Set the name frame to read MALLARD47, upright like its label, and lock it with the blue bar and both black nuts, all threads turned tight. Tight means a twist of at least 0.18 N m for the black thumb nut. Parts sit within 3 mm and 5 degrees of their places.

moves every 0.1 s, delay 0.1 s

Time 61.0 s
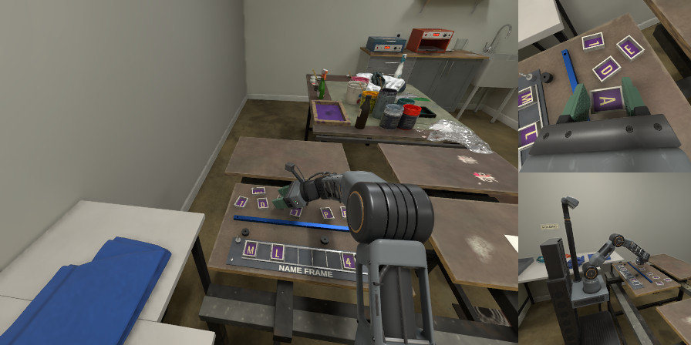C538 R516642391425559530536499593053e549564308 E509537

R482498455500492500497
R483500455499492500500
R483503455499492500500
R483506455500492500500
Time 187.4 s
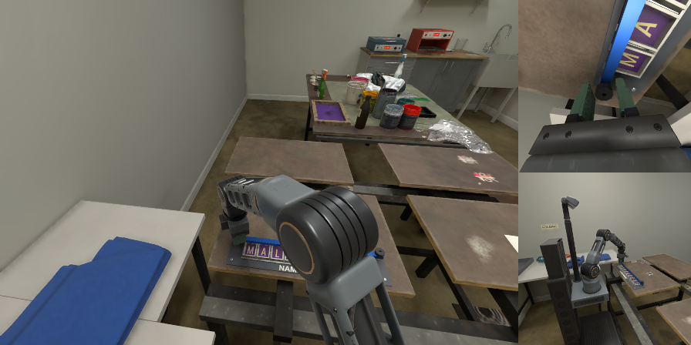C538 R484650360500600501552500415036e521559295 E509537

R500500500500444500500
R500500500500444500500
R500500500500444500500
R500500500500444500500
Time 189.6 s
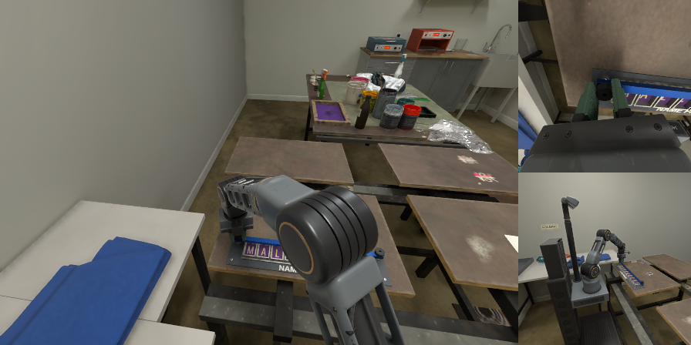C538 R484650360500600500600500499024e521559295 E509537

R500500500500556500500
R500500500500556500500
R500500499500557500500
R500500499500557500500
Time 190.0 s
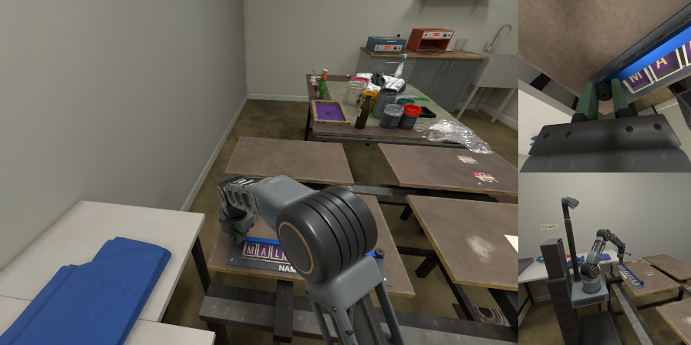C538 R484650360501600500566500425024e521559295 E509537

R500500499501556500500
R500500499501556500500
R500500499501557500500
R500500499501557500500
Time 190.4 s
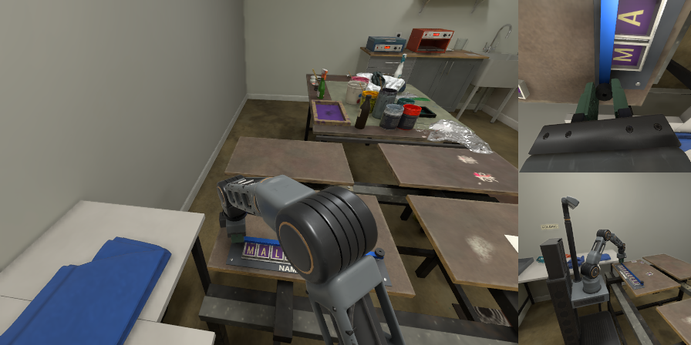C538 R484650360500600500489500401024e521559295 E509537

R500500499501557500500
R500500499501557500500
R500500499501557500500
R500500499501557499500
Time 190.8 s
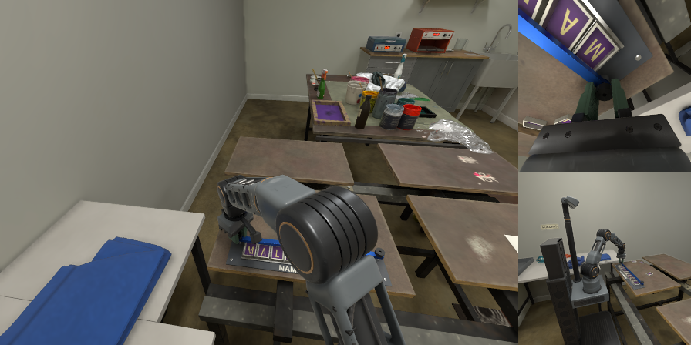C538 R484650360500600500419500441024e521559295 E509537

R500500499500557499500
R500500499500557499500
R500500499500557499500
R500500499500557500500
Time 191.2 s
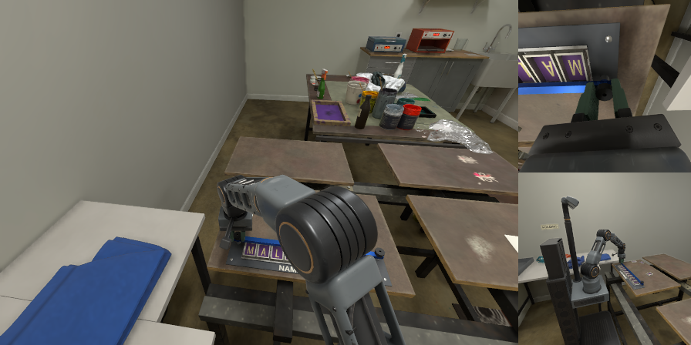C538 R484650360500600500402500520024e521559295 E509537

R500500499500557500500
R500500499500558500500
R500500499500558500500
R500500499500558500500
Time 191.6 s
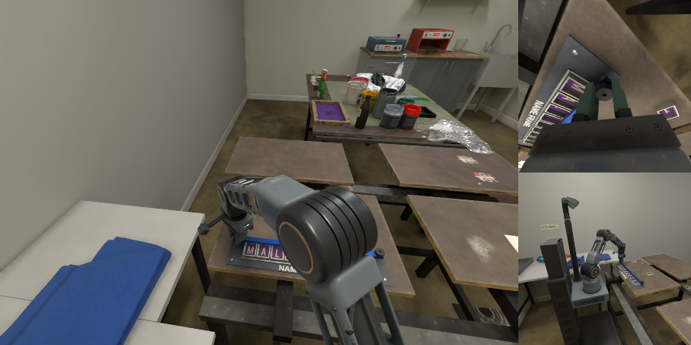C538 R484650360500600500448500585024e521559295 E509537

R500500499500559500500
R499500499500560500500
R499500499500560500500
R500500499501560500494
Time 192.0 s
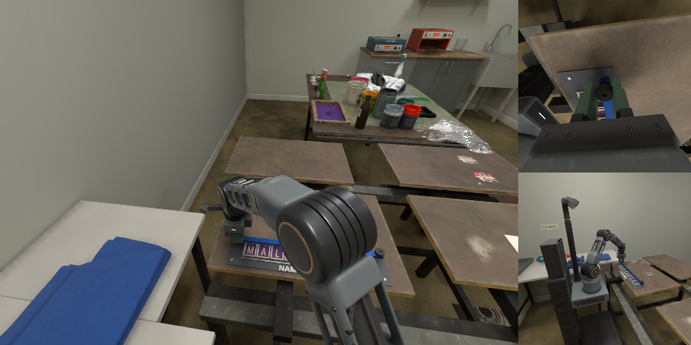C538 R484650360501600500527500596027e521559295 E509537

R501500499501557500500
R501500498500537500500
R501500498500515500500
hold
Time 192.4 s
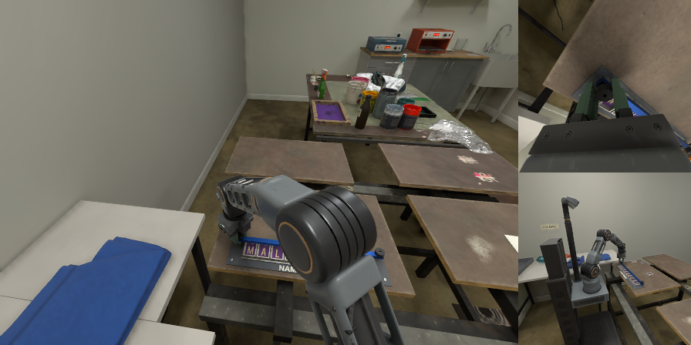C538 R484650360501600500571499571025e521559295 E509537

R500500499500503500494
hold
hold
R501500499500502500510
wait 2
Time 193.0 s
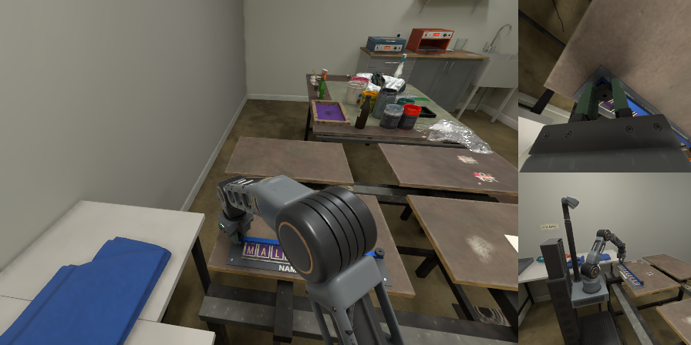C538 R484650360501600501571499570025e521559295 E509537

hold
R500500500
hold
R500500500500488500500
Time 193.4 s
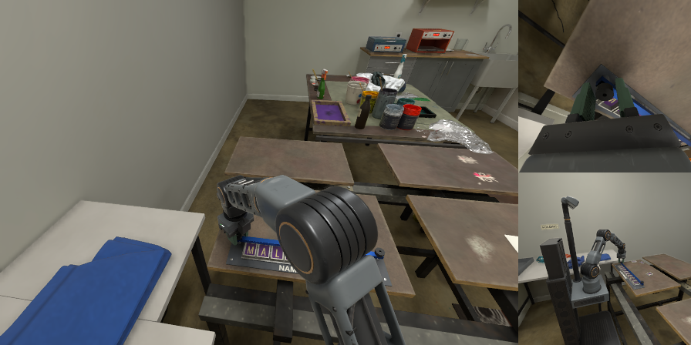C538 R484650360501600500572499569035e521559295 E509537

R500500500500466500500
R500500500500450500500
R500500500500445500500
R500500500500444500500
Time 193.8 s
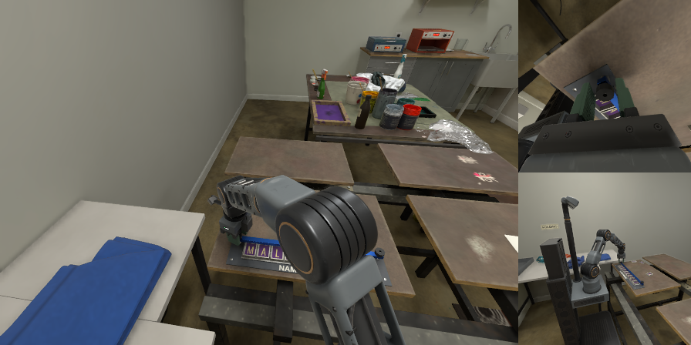C538 R484650360501600501527499596035e521559295 E509537

R500500500500444500500
R500500500500444500500
R500500500500444500500
R500500500500444500500
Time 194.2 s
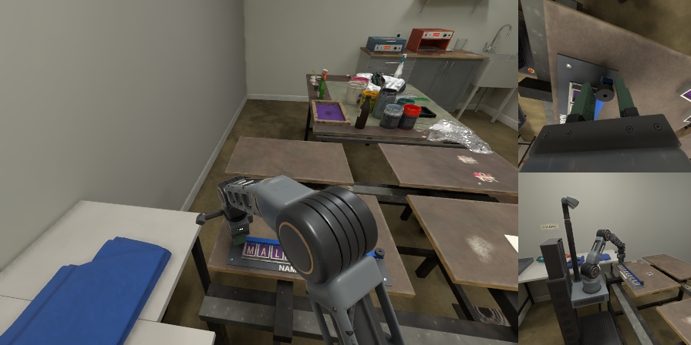C538 R484650360500600501447500585035e521559295 E509537

R500499500500444500500
R500499500500444500500
R500500500500444499500
R500500500500444499500
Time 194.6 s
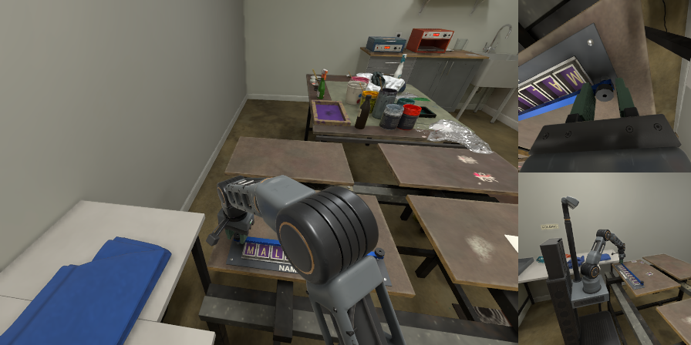C538 R484650360500600501401500517035e521559295 E509537

R500500500499444500500
R500500500499444500500
R500500500500444500500
R500500500500444500500
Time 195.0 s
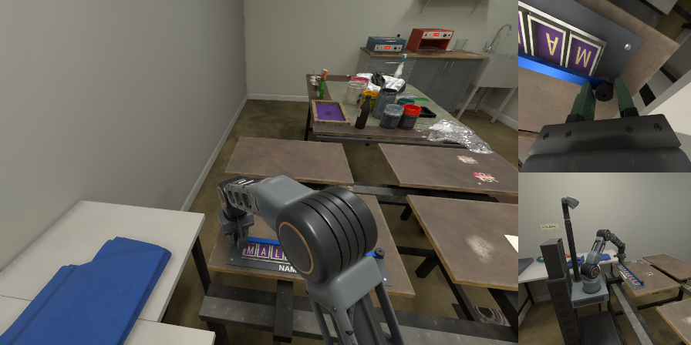C538 R484650360500600500421501438035e521559295 E509537

R501500500500444500500
R501500500500445500500
R500500500500445500500
R500500500500444500500
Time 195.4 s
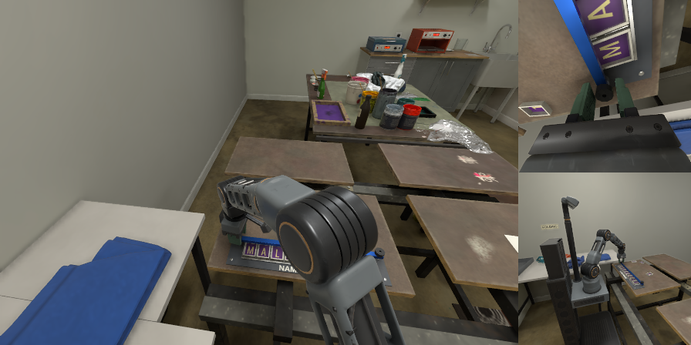C538 R484650360500600500492501400035e521559295 E509537

R500500500500444500500
R500500500500444500500
R500500500500444500500
R500500500500444500500
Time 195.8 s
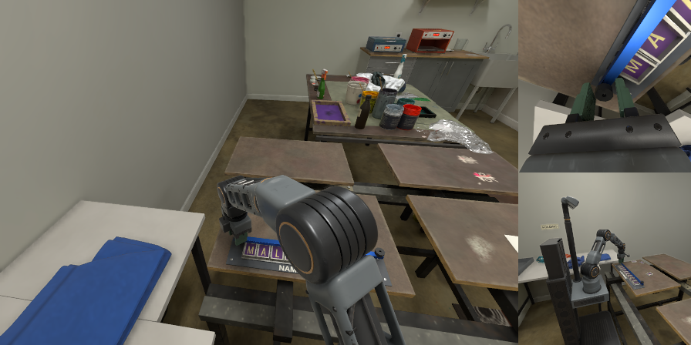C538 R484650360500600500576500435035e521559295 E509537

R500500500500444500500
R500500500500444500500
R500500500500444500500
R500500500500457500500
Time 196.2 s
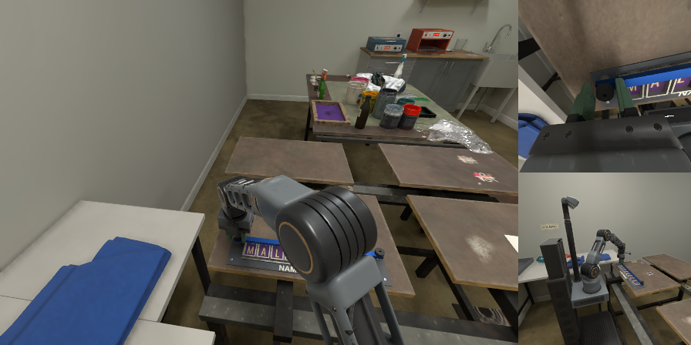C538 R484650360500600500600500502035e521559296 E509537

R500500500500479500500
hold
hold
R500499500500500500465
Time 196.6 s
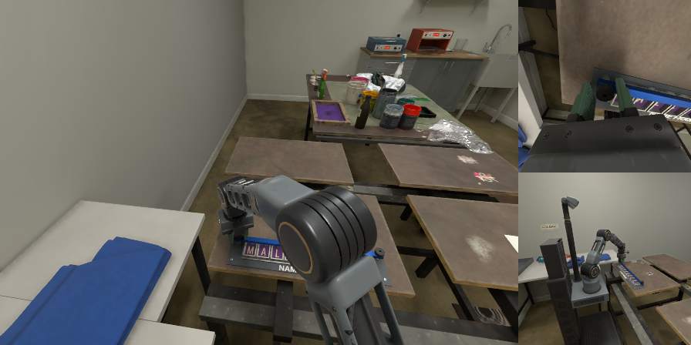C538 R484650360500600500595500531035e521559296 E509537

hold
hold
hold
hold
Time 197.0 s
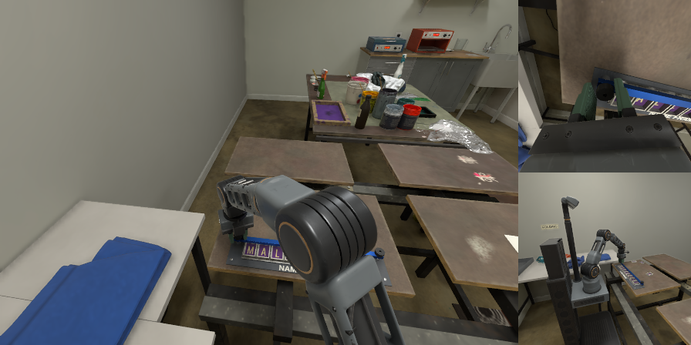C538 R484650360501600500595499531026e521559295 E509537

R500500499
R500500499500513500500
R500500499500535500500
R500500500500551500500
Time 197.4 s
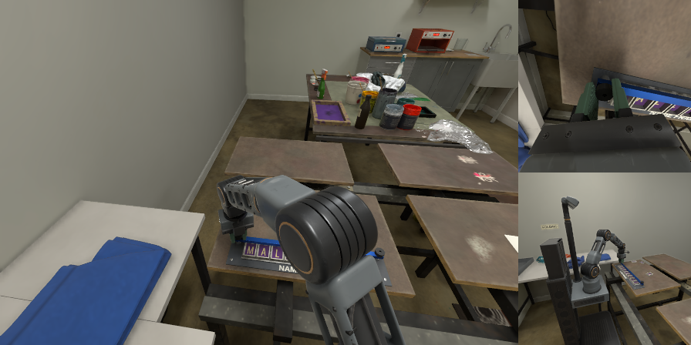C538 R484650360501600500598499519025e521559295 E509537

R500501500500557500500
R500501500500562500500
R500501500501562500500
R500501500500561500500
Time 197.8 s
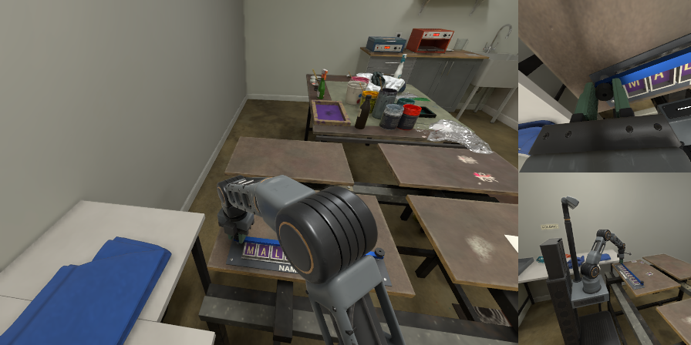C538 R484650360500600500583500444025e521559295 E509537

R500501500500560500500
R501501500500561501500
R501501500500561500500
R502501499500561500500
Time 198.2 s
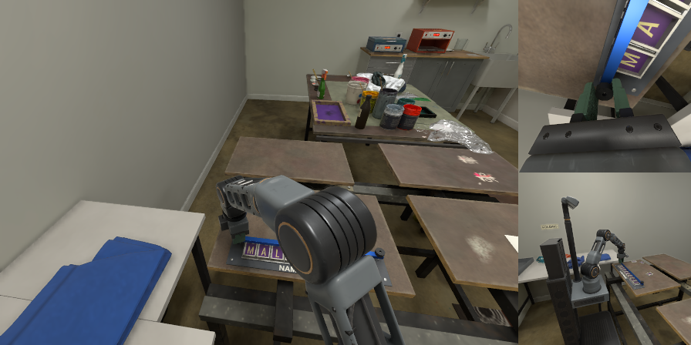C538 R484650360501600501514500401025e521560296 E509537

R501501499501561501500
R501501499500561501500
R501501499500561500500
R501501499500560500500
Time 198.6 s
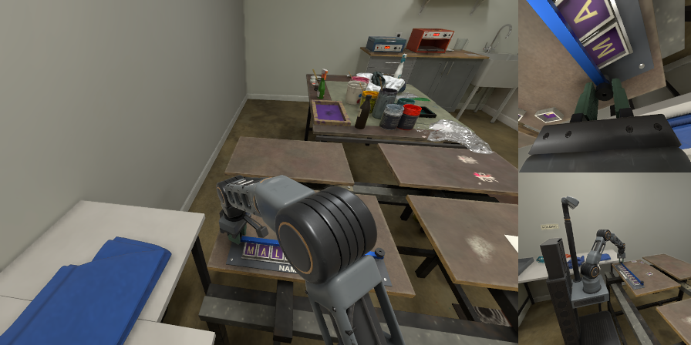C538 R484650360500600500437500423025e521560296 E509537

R500500499500561500500
R500500499501561500500
R500500499501561500500
R500501499501559500500
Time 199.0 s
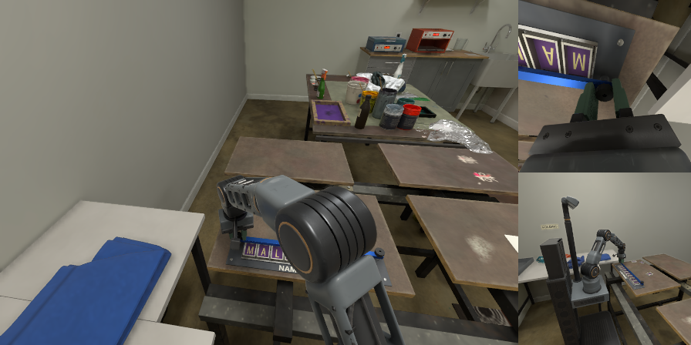C538 R484650360500600500400500495025e521559295 E509537

R500501500500560500500
R500500500500548500500
R501500501500526500500
hold
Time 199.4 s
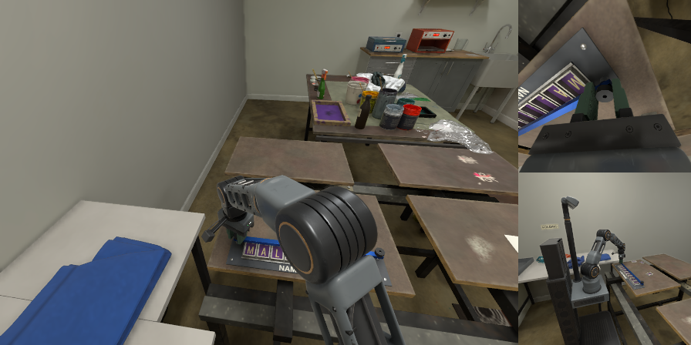C538 R484650360500600500421500561024e521559295 E509537

hold
R501500500500522500500
R501500500500542500500
R501500500500552500500
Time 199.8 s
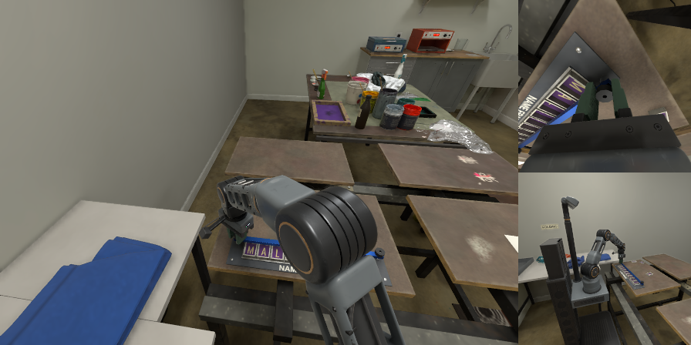C538 R484650360500600500433500574026e521559295 E509537

R501500500500553500500
R501500500500552500500
R501500499500548500500
R501500499500532500500
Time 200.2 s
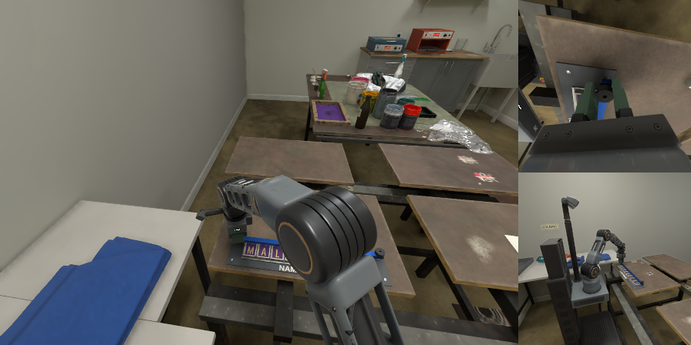C538 R484650360500600500497500600025e521559295 E509537

hold
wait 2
R502500499500505500512
hold
hold
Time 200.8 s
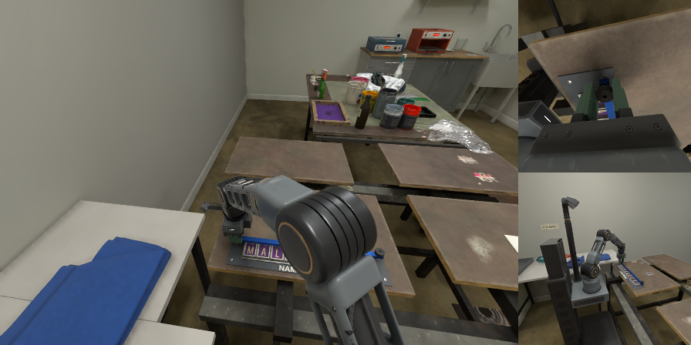C538 R484650360500600501513499599025e521559295 E509537

hold
R500500499
hold
hold
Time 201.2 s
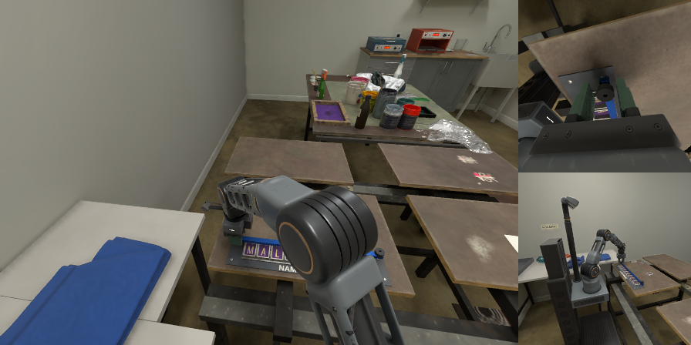C538 R484650360500600501517499599037e521559295 E509537

hold
R500499501500480500500
R500498501500459500500
R500498500500451500500
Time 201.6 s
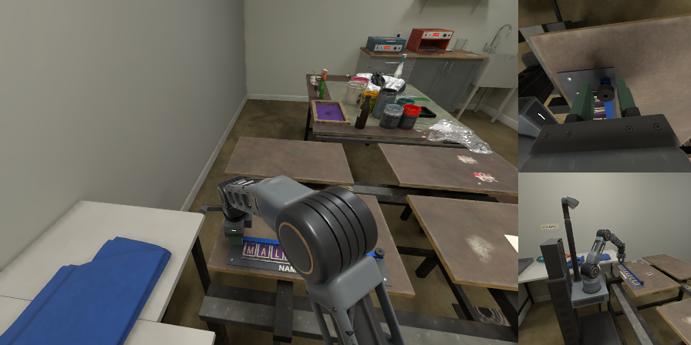C538 R484650360500600501488499599037e521559295 E509537

R500497499500451499500
R500497499500450499500
R500498500500450500500
R501498500499451500500
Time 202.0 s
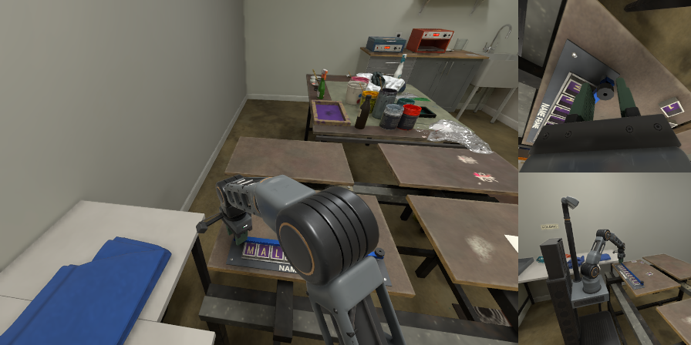C538 R484649360501600501424500565037e521559295 E509537

R501498500499451500500
R500498500500450500500
R500498500500450500500
R500498500500451500500
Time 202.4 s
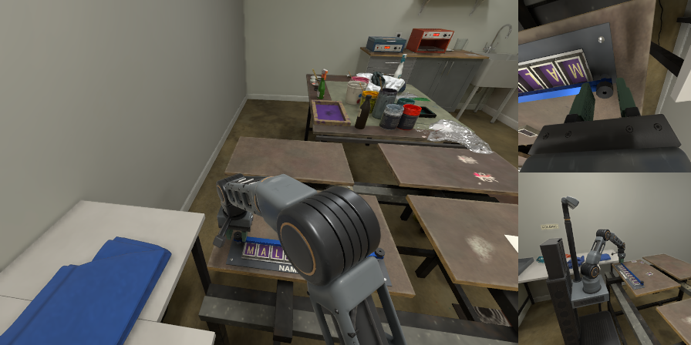C538 R484648360501600501400501497037e521559295 E509537

R500498500500451500500
R500498500500451500500
R501497500500453500500
R509496499500467500500
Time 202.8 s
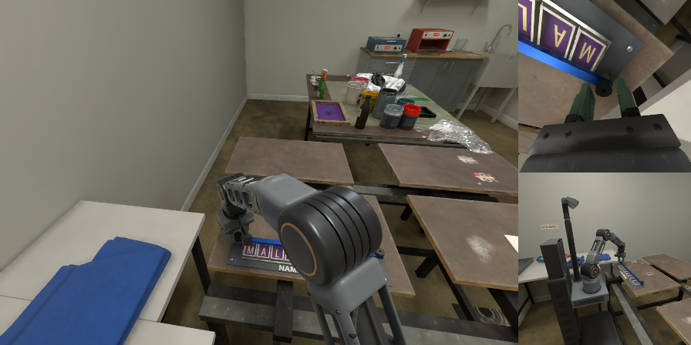C538 R484647360500600501427501432037e522558294 E509537

R518495497500482500500
R529493496500486500500
R537492495500484500500
R541492495500483500500
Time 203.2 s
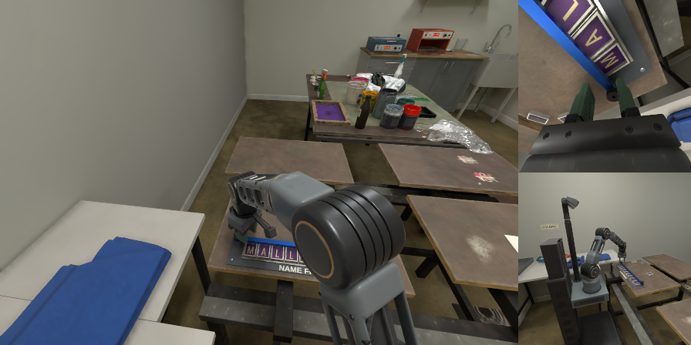C538 R496644358500600501448501415037e528554291 E509537

R542493495500482499500
R542495494500482499500
R541495494500482500500
R541495494499482500500
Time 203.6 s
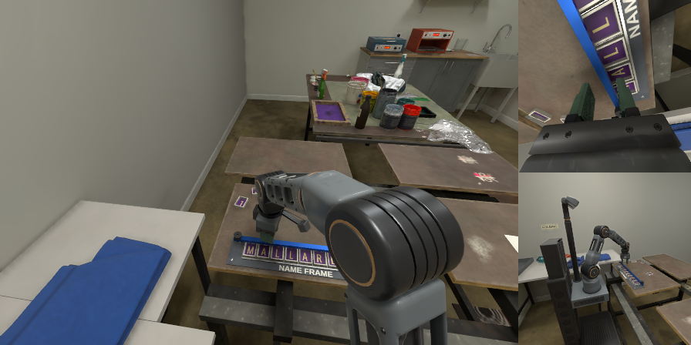C538 R514642356500600501472501404037e536549285 E509537

R541496495499482499500
R541498495500482499500
R541498494500482500500
R541498494500482500500
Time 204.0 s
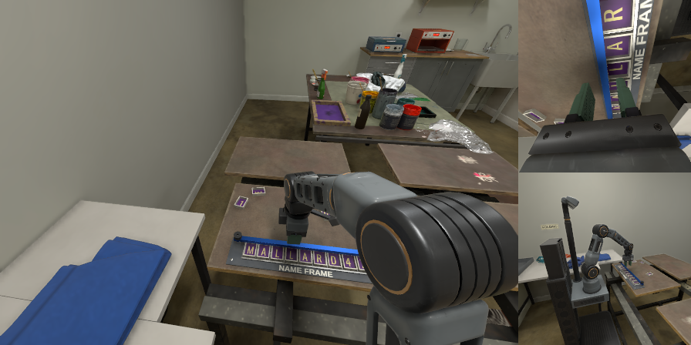C538 R531640353500600500499500400037e542547281 E509537

R541500494500482500500
R541501495500482499500
R541501495500482499500
R541501495500482500500
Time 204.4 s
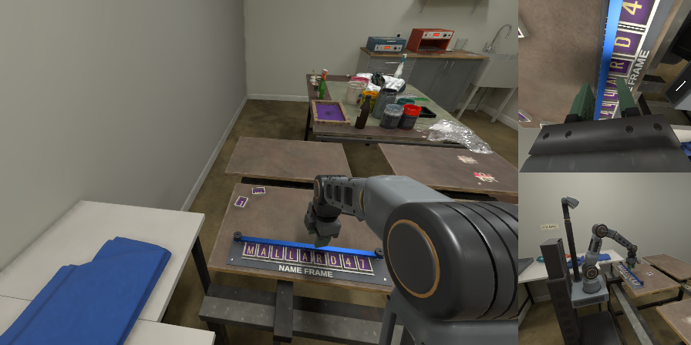C538 R551641350500600500529500404037e547546279 E509537

R541502494500482500500
R541503494500482499500
R541504495500482499500
R541505495500482500500
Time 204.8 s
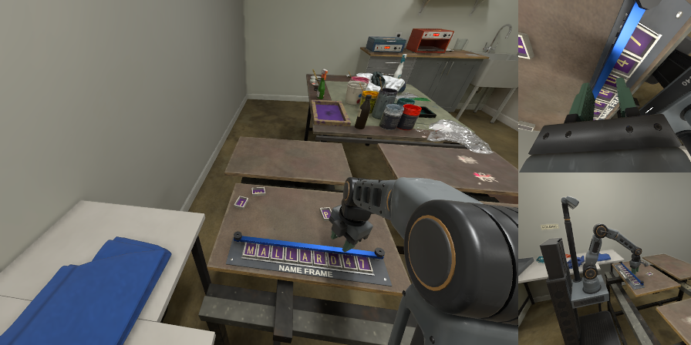C538 R567642348500600500551500414037e552546278 E509537

R541506495500482500500
R541507494500481499500
R540507495500482499500
R533506496500486500500
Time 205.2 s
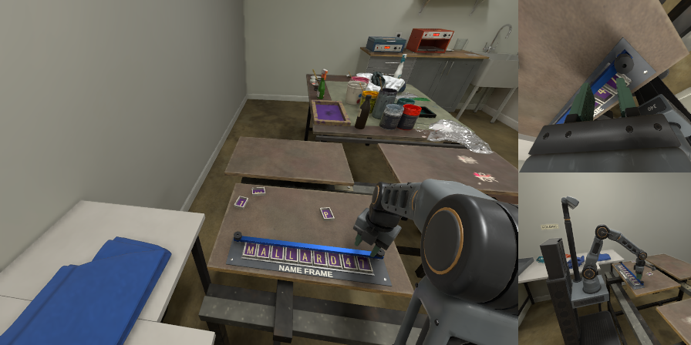C538 R585645346500600500572500431037e558548281 E509537

R523506497500490500500
R512506498500494499500
R504506499
R500507500500500500500
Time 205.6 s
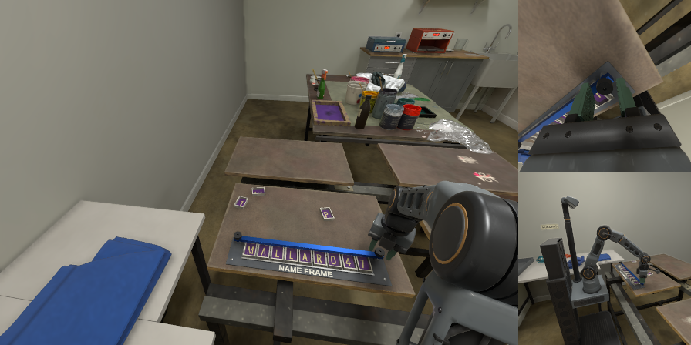C538 R591647345500600500579500438037e560549282 E509537

R499507500
R500506500
R500504500
hold
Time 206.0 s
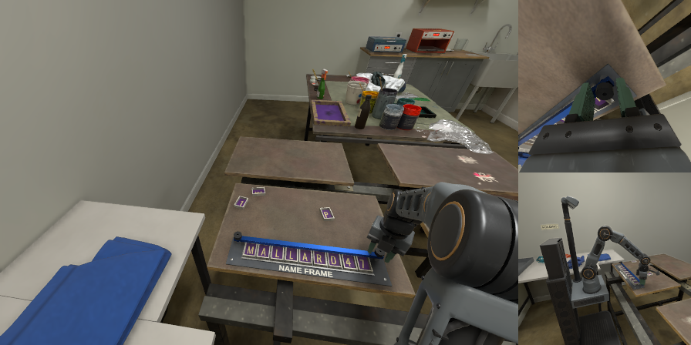C538 R591650345500600500578500438037e561550284 E509537

R500501500
hold
hold
R500500500500500500463
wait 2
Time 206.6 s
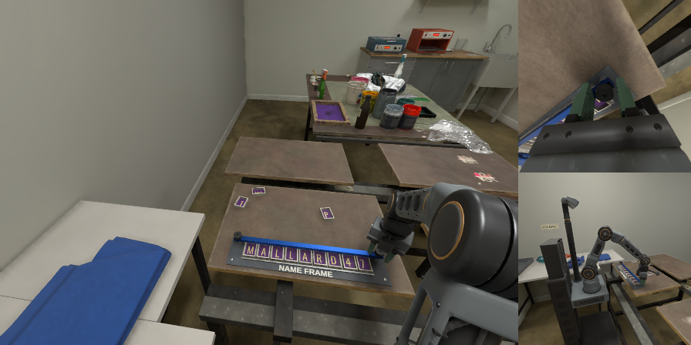C538 R591650345500600500578500438031e561550284 E509537

hold
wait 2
R500500500500504500500
R500500500500523500500
R500500500500546500500
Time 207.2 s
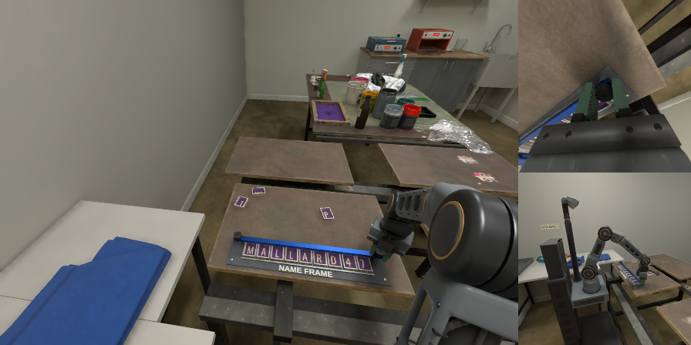C538 R591650345500600500576500435026e561550284 E509537

R500500500500557500500
R499500500500558500500
R500500500500560500500
R500500500500561500500
